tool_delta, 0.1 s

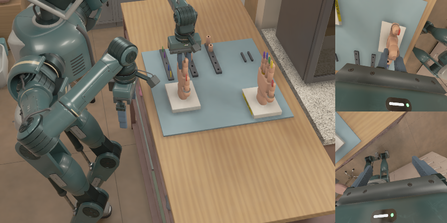R -116 997 1013, 0 100 0, -15 0 -99, 110. L 56 1150 1397, 0 100 -1, -98 0 -20, 18. Base. Camera 2215, 0 70 71, 100 0 0

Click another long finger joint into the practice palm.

R500500499 L500500494500500500482 B500500500
